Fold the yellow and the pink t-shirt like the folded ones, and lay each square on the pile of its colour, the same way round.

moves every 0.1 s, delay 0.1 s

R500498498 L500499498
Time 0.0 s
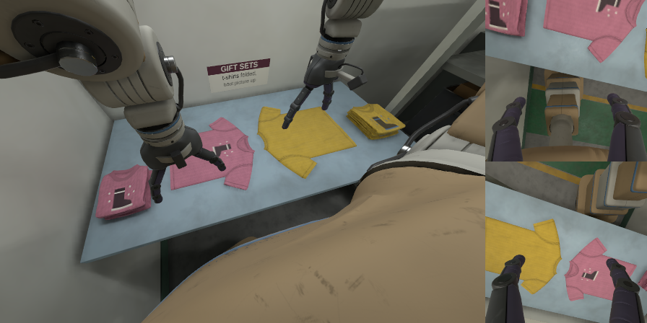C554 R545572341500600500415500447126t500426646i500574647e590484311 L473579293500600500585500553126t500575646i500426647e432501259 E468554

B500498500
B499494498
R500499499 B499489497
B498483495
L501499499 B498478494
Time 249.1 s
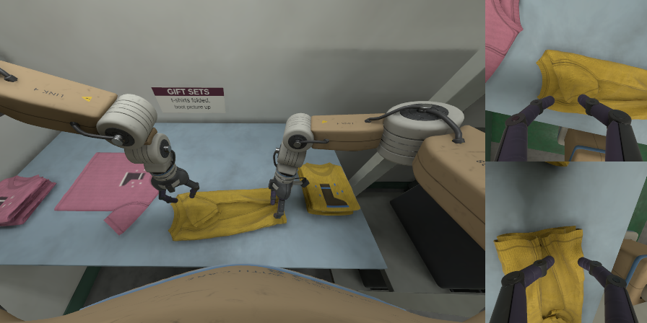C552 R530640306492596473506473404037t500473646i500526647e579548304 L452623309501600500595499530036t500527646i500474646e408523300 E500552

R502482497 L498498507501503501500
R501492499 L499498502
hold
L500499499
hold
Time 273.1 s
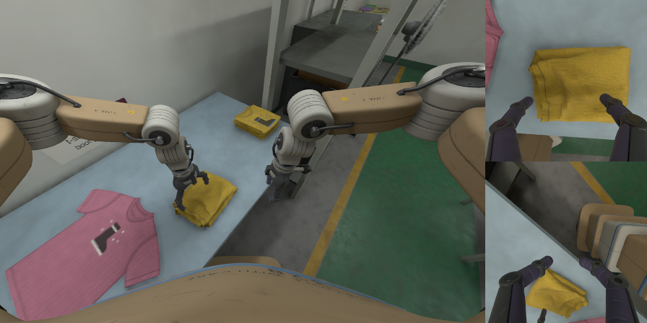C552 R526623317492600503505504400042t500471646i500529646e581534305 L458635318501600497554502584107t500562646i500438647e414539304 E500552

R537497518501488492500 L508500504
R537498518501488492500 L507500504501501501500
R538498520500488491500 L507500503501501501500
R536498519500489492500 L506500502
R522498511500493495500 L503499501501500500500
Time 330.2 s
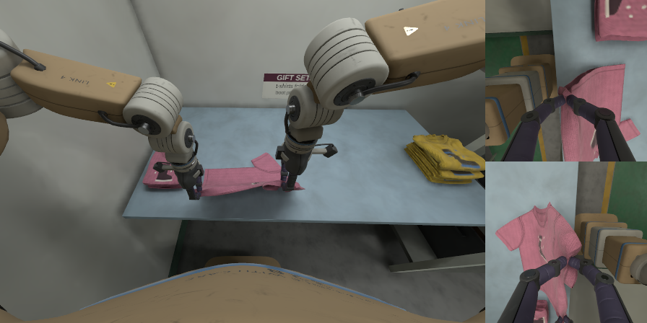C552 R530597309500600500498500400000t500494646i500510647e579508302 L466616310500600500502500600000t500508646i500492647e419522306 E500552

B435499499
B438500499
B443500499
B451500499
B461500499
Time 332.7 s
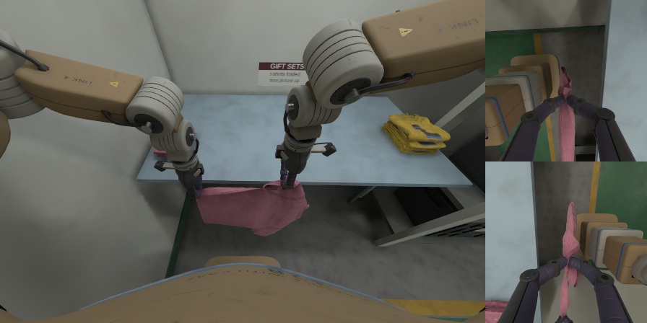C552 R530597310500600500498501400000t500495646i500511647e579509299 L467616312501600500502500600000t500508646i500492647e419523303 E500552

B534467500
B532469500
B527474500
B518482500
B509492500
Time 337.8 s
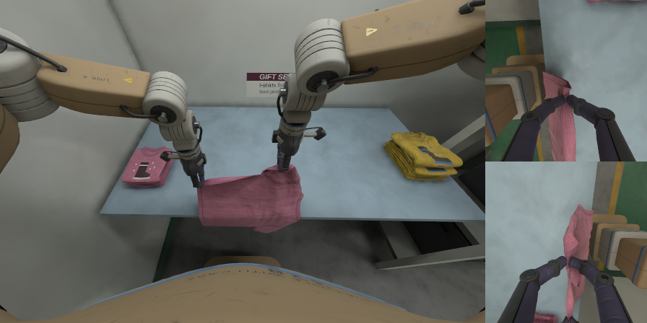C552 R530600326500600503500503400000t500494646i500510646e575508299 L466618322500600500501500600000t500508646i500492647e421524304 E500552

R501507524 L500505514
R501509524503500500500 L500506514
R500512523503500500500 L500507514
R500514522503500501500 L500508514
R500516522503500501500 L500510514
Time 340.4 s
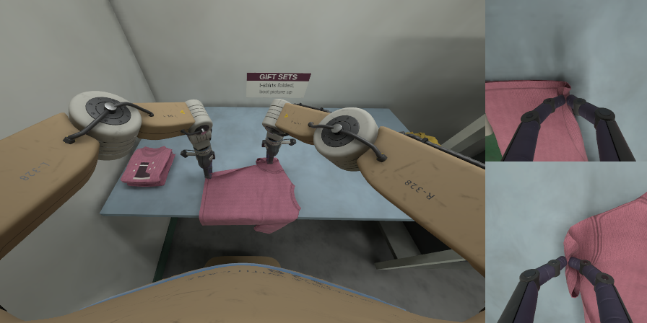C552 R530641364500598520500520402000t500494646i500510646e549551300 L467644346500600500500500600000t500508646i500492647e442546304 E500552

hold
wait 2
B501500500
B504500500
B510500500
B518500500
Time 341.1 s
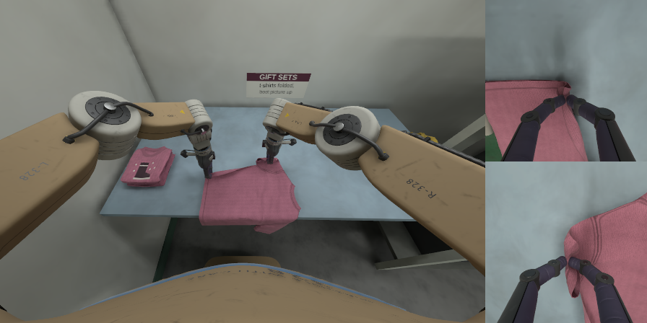C552 R530641365500598521500521402000t500494646i500510646e549551301 L467644346500600500500500600000t500508646i500492647e442546305 E500552

B524500500
B530500500
B534500500
B537500500
B538500501
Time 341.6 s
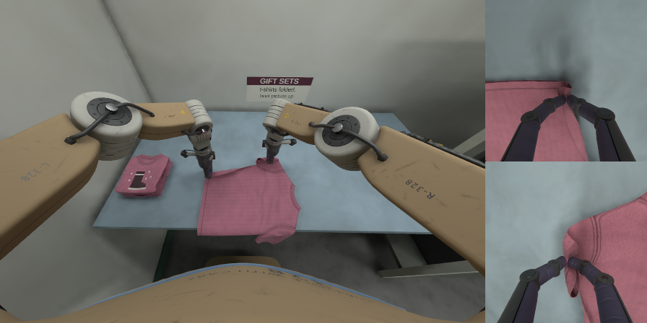C552 R530641365500598520500520402000t500494646i500510646e549551301 L467645346500600500500500600000t500508646i500492647e442547304 E500552

B539501501
B537501500
B535500500
B530500500
B525500500
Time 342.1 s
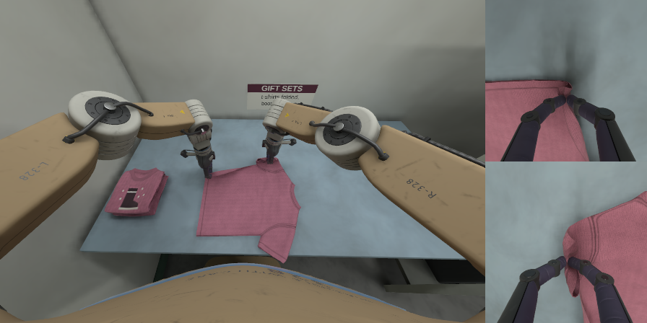C552 R530641364500598520500520402000t500494646i500510646e549550301 L467645346500600500500500600000t500508646i500492647e442546305 E500552

B518500500
B511500500
hold
hold
R501497495 L500498497
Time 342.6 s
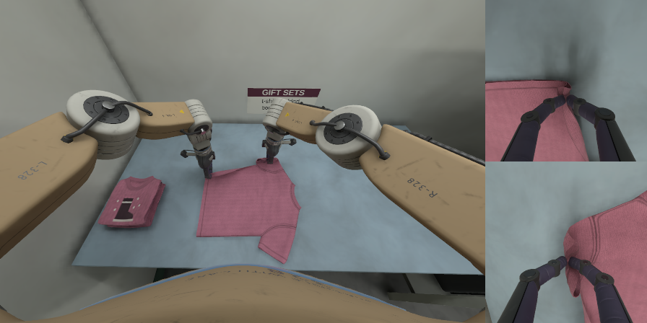C552 R530641364500598520500520402000t500494646i500510646e549550300 L467644346500600500500500600000t500508646i500492647e442546303 E500552

L500498498
hold
hold
R502493492 L500498497
R503488487499500500500 L500497496
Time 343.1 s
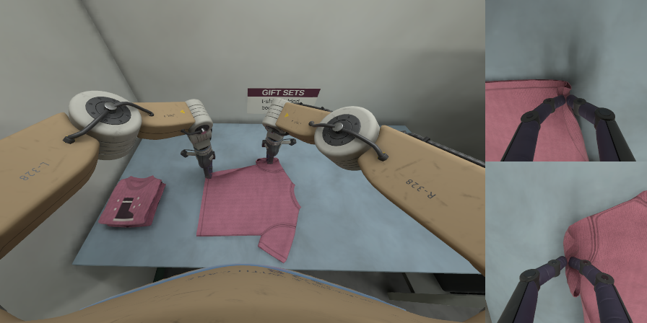C552 R530641364500598520500520402000t500494646i500510646e550549301 L467644346500600500500500600000t500508646i500492647e442546304 E500552

R503485484e518487508 L499497496
R502487483498500500500e516490504 L499497496
R502488483498500500500 L500497496
R501490483498500500500 L500497496
R501491482498500500500 L499497496
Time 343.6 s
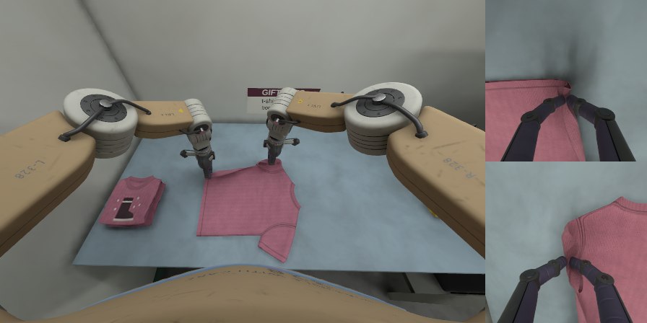C552 R530635358500598519500519402000t500494646i500510646e559542304 L467644345500600500500500600000t500508646i500492647e441545304 E500552

R501493481497500500500 L499498495
R501493480496500500500 L500498494
R501494480496500500500 L500498495
R501495479496500500500 L499498495
R500496479496500500500 L499498494501500500500
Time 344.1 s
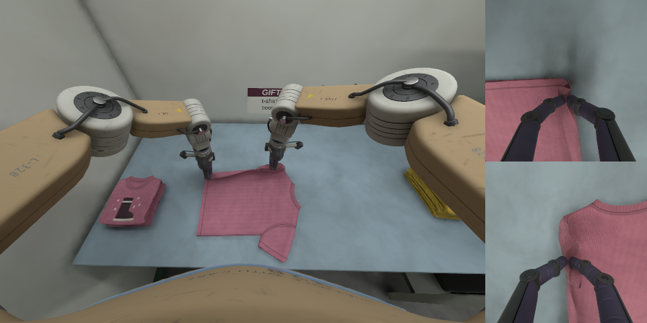C552 R531632349500599514500514401000t500494646i500510646e566538305 L467643344500600500500500600000t500508646i500492647e439545305 E500552

R500499480497500500500 L500499494502500500500
R500502479497500500500 L500499494502500500500
R501505479 L499500494503500500500
R501507480498500500500 L499501494503500500500
R500508481497500500500 L500502494503500500500
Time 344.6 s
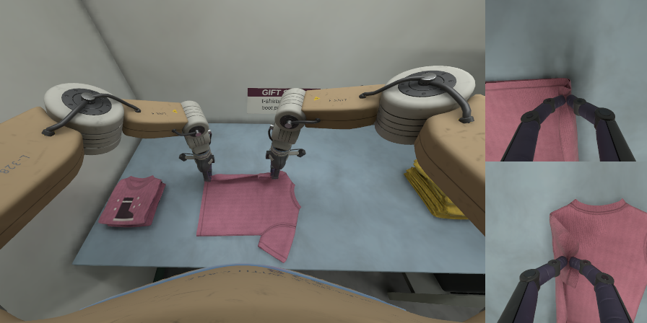C552 R531633338500600509500509400000t500494646i500510646e570537305 L467644342500600503500497600000t500508646i500492647e435544305 E500552

R500509482497500500500 L500502494503500500500
R500510484497500500500 L500502495503500500500
R500510485497500500500 L500502495503500500500
R500511486497500500500 L500502495504500500500
R500512487 L500502495504500500500
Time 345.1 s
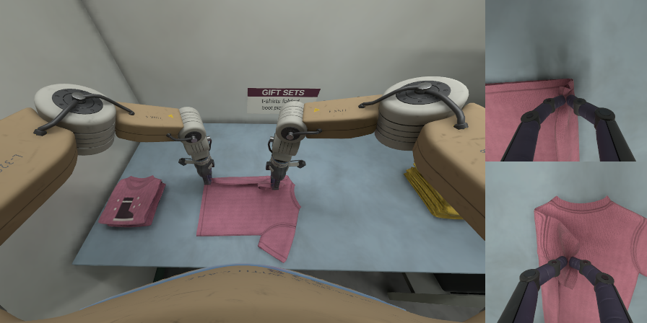C552 R531639329500600503500503400000t500494646i500510646e572542305 L467646340500600509500491600000t500508646i500492647e431544305 E500552

R500513488498500501500 L500503496503500500500
R500514489498500500500 L500503496503500500500
R501508493498500500500
L500500498
hold
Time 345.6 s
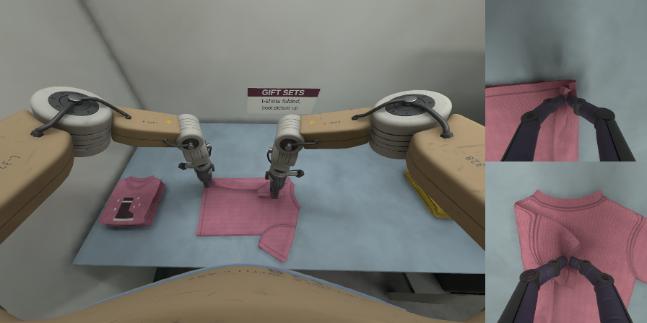C552 R531645325500600500500500400000t500494646i500510646e572546305 L467647339500599514500486599000t500508646i500492647e430545305 E500552

R500499499
hold
hold
R500499500
R499499501 L500499500
hold
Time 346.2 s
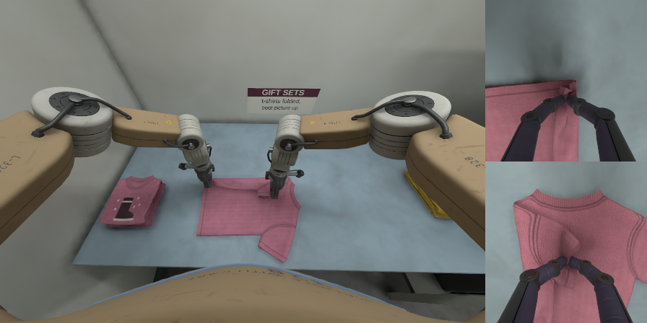C552 R531646325500600500500500400000t500494646i500510646e572546305 L467647339500599514500486599000t500508646i500492647e430545305 E500552

hold
hold
Rt500523486i500467480 L499498498499500500500t500477487i500533478
Rt500506494i500485491 L499498498498500500500t500493494i500515490
R500499498t500487499i500507499 L500498499498500500500t500510499i500492498
Rt500480500i500517501 L501498498498500500500t500517500i500483500
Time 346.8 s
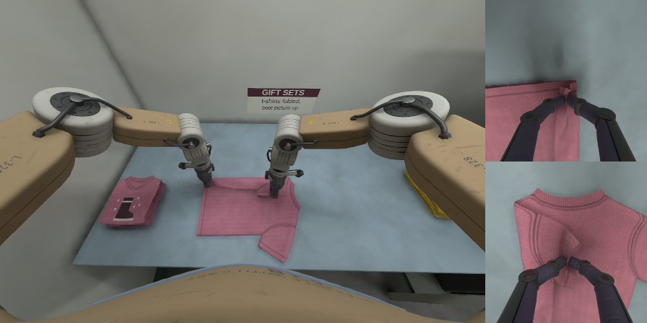C552 R530646325500600500500500400000t500492646i500509645e571546305 L467647339500599512500488599000t500509645i500493646e430545305 E500552

R500498497t500479501i500520502 L500498497498500500500t500518502i500480502
R500498496t500490500i500512501 L500498497498500500500t500509501i500487501
R500498496t500498500 L500498496498500500500i500496500
R501498496 L500498496497500500500t500499500
R501498496 L500497496
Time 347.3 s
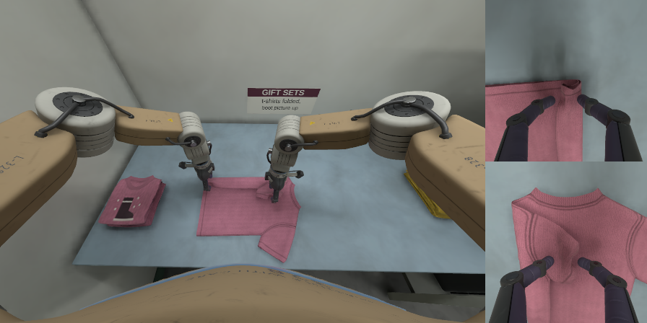C552 R530645324500600500500500400037t500473646i500526646e572546305 L467647338500600507500493600034t500526646i500475646e431545305 E500552

R500498495 L500497495498500500500
R500498495 L499497495498500500500
R500497495 L499497495497500500500
R500494494 L500494494
R500491493 L500489492498500500500
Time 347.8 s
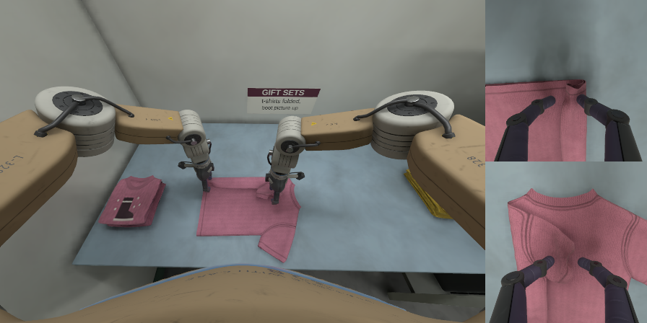C552 R530645322500600500500500400037t500473646i500526646e572546305 L467646336500600504500496600033t500525646i500475646e432545305 E500552

R500485492 L500484491
R500480490 L500480489498500500500
R500477489e504485501 L500477488
R500477490e503485501 L500476488498500500500
R501484493e502488500 L500484492
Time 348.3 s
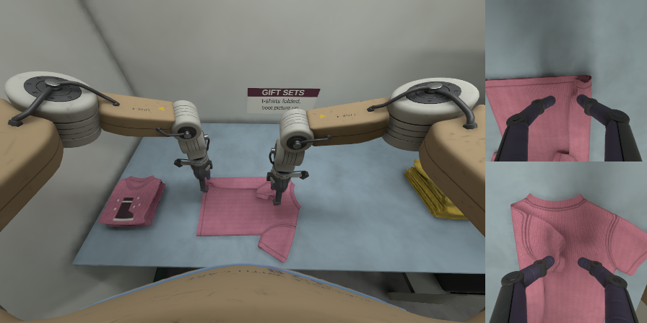C552 R530636318500600500500500400037t500473646i500526646e575541305 L467637331500600501500499600033t500525646i500475646e428539305 E500552

Re498496501
R500499499500500500500 L499499499
hold
R499499499
R492502501495501502500 L500498498
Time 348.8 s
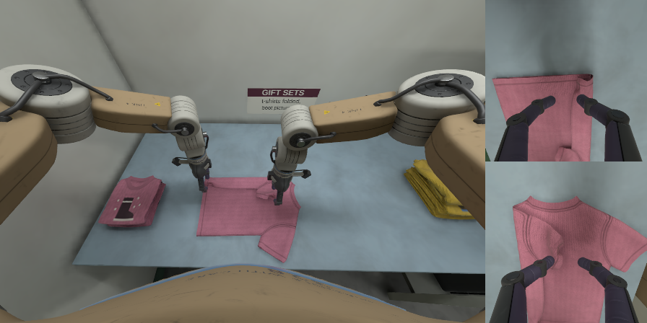C552 R530634317500600500500500400037t500473646i500526646e576538305 L467635330500600500500500600033t500525646i500475646e427537305 E500552

R484505503490501504500 L500499497
R482506505489501504500 L500499497
R484506504489500505500 L500499497
R487507502488501505500 L500499496
R490508501488501505500 L500499496
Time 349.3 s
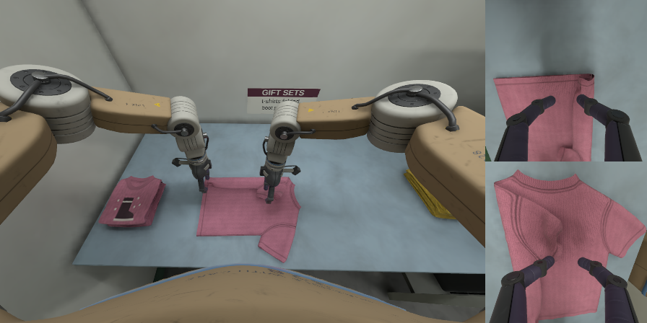C552 R523637319493598482499482402037t500473646i500526646e569542305 L467635329500600500500500600033t500525646i500475646e427537305 E500552

R493509501489501505500 L500500496
R496509501490501505500 L500500496
R499510499494500503500 L500500495
R501511498 L500499495
R503511496 L500499495
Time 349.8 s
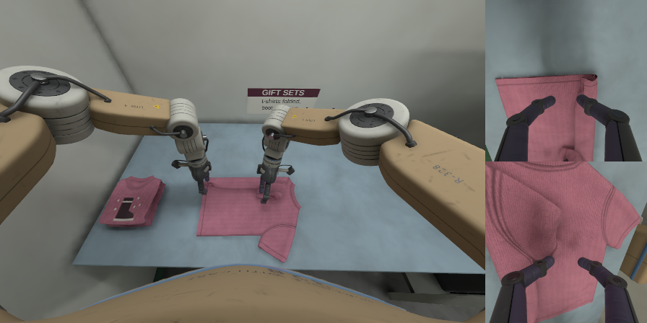C552 R520643319486593466500466406037t500473646i500526646e558549303 L467636327500600500500500600033t500525646i500475646e426537305 E500552

R505509495 L500499496
R507505494 L500500496
R509501494 L500500495
R512499493 L500499495
R516498492 L500499495
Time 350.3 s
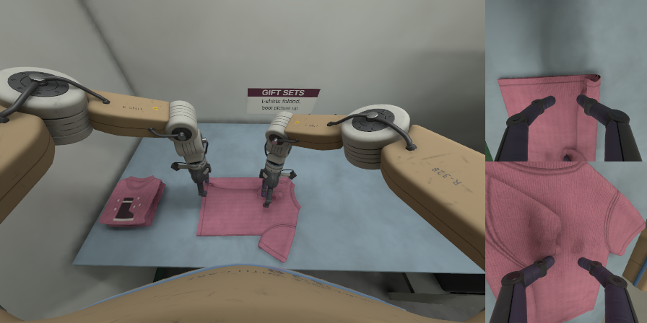C552 R523647317486593466500466406037t500473646i500526646e561552303 L466636326500600500500500600033t500525646i500475646e425538305 E500552

R518498490 L500500495
R519499490 L500500495
R517499489 L500499496
R516498488 L499499496
R516498487 L499500496
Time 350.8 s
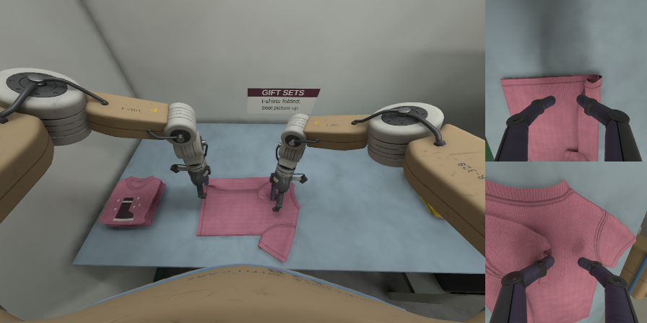C552 R531647313486593467500466406037t500473646i500526646e573551304 L466637324500600500500500600033t500525646i500475646e424538305 E500552

R515498486 L500500495
R513499485 L500500495
R509498485 L500499496
R504496487504500497500 L500499496
R500493490508499495500 L499499496
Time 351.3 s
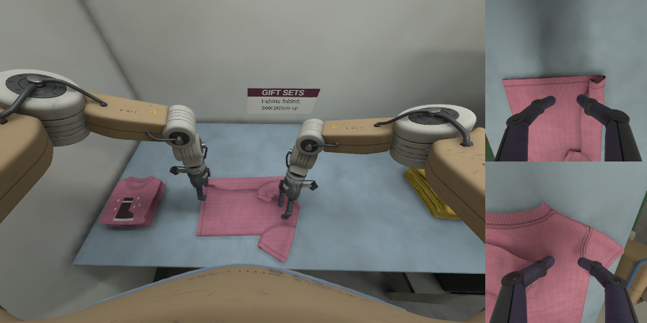C552 R538646306487594467500467406037t500473646i500526646e584551303 L466637322500600500500500600033t500525646i500475646e424538305 E500552

R496488492511499494500 L499500496
R493484493511499494500
R490481494511498494500 L500499497
R488481495510498494500
R492487496506499496500 L499499498
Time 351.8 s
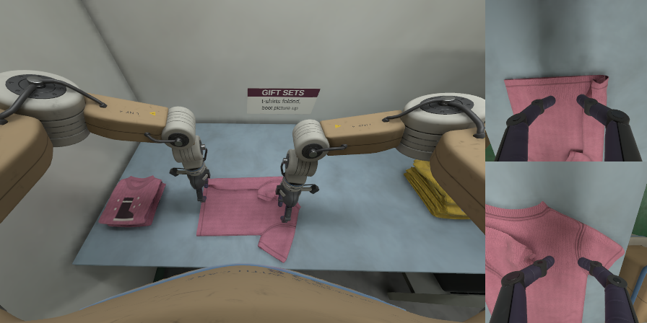C552 R535639304497599486500486401037t500473646i500526646e584546304 L466637321500600500500500600033t500525646i500475646e423539305 E500552

R497495498
R500499499500500500500
hold
hold
B491500500
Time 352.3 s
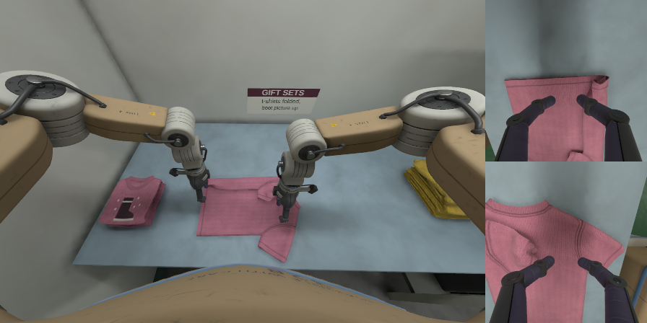C552 R534638303500599490500490401037t500473646i500526646e581544305 L466638321500600500500500600033t500525646i500475646e423539305 E500552

B476501501
B461501501
B452501501
B452501501
B459501501
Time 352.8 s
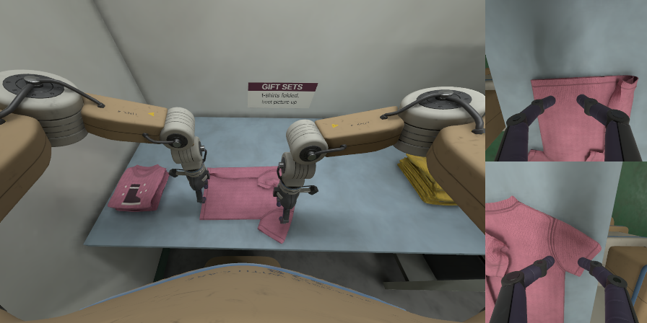C552 R534637303499599490500490400037t500473646i500526646e581544307 L466637321500600500500500600033t500525646i500475646e423538308 E500552

B473501500
hold
hold
hold
hold
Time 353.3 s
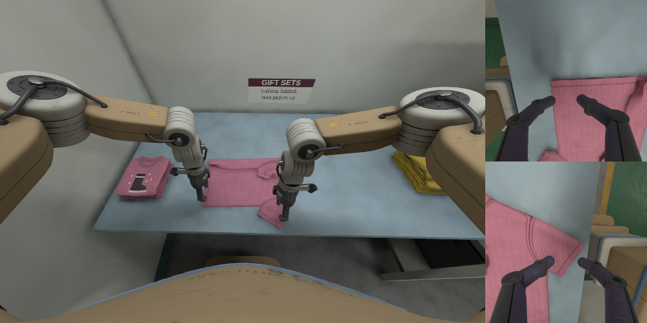C552 R534638304500599489500489401037t500473646i500526646e581544304 L466638322500600500500500600033t500525646i500475646e423539305 E500552

hold
R498504494502500500500 L502504494
R497511493504500500500 L504511493
R497514493505500500500 L504514493
R497513493505500500500 L504513494
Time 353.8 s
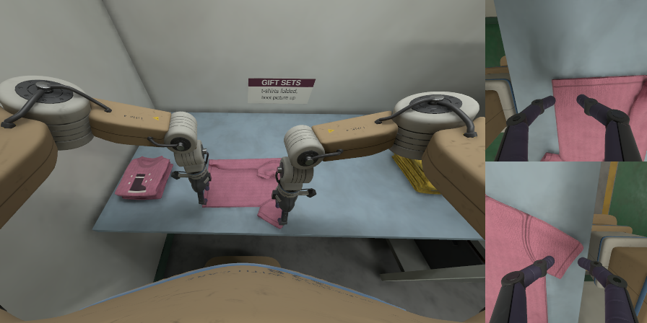C552 R533641302500600493500493400037t500473646i500526646e580546305 L467641320500600500500500600033t500525646i500475646e424541305 E500552

R498512494505501499500 L503512495
R499511496505500499500 L502512496
R499511497503500500500 L501511498
R500511498 L500510499501501500500
R500511499 L500510499
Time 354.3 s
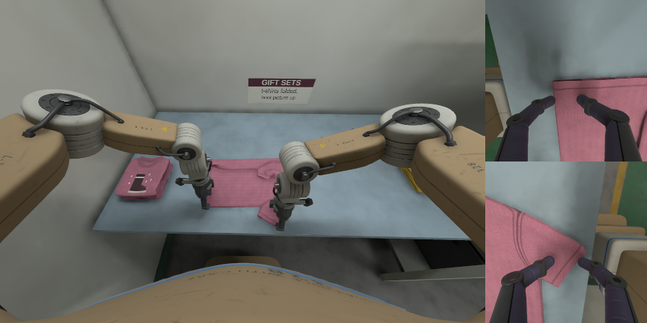C552 R532648300500600500500500400037t500473646i500526646e578551304 L468648318500600500500500600033t500525646i500475646e426546305 E500552

R500509499 L500509499
R500505499 L500505499
L500501499
hold
Ri500500501
Rt500505500i500496501 Lt500495500i500504500
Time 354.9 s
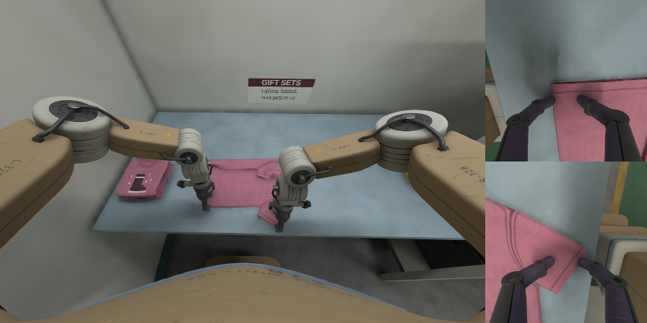C552 R532651300500600500500500400037t500473646i500526646e577554304 L468651319500600501501499600033t500525646i500475646e427549305 E500552

R500500501 L500499500
R500500503t500505500i500496500 L500499502t500495500i500504500
R500500504t500505500i500495500 L500499503t500495500i500504500
R500500504t500505500 L500499502t500495500i500504500
R501500503501500500500t500504500i500496500 L500499502t500496500i500504500
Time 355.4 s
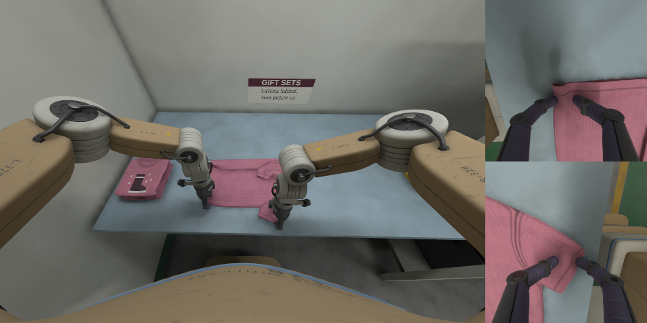C552 R532651302500600500500500400024t500481646i500521646e577554304 L468651320500600501501499600020t500517646i500480646e427549305 E500552

R501500502t500504500i500496500 L500499502t500496500i500504500
R500500502t500504501 L500499501t500496500i500504500
R500499502t500504501i500497501 L500499501t500496500i500504500
R500499501t500504500i500497501 Lt500496500i500504500
R501500500t500505500i500496501 L500499500t500496500i500504500
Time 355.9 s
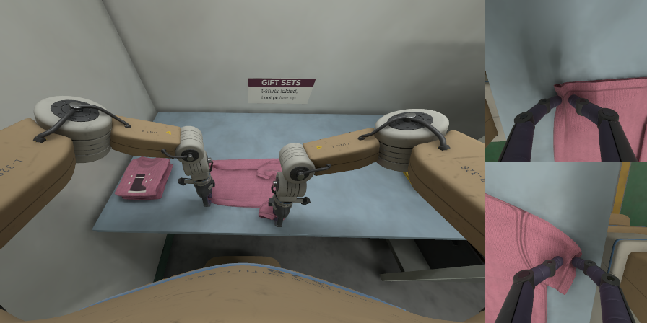C552 R532651304500600501500501400011t500488646i500516646e577553304 L468651321500600501501499600007t500510646i500486646e428549305 E500552

R500500500t500505500i500496500 Lt500496500i500505500
Rt500505500i500496500 Lt500496500i500505500
Rt500505500i500496500 Lt500495500i500505500
Rt500505500i500496500 Lt500495500i500506500
Rt500506499i500495500 Lt500499499i500507499
